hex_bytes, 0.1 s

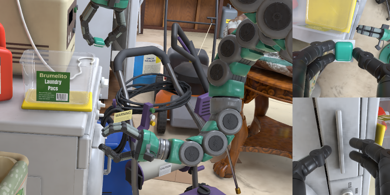R -62 578 1215, -99 -14 -10, 14 -99 1, 27, tips 0 -24 145, 12 20 146, -12 20 146. L -96 283 1172, -21 97 14, 95 17 25, 26, tips 0 25 146, 12 -18 147, -12 -17 146. Camera 1379, 3 34 94, 100 -9 0

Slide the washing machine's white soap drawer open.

8077FD83C800801800BF58008008008008008008008008007FD7FE8008008007FFEAB800800800800800800800800800
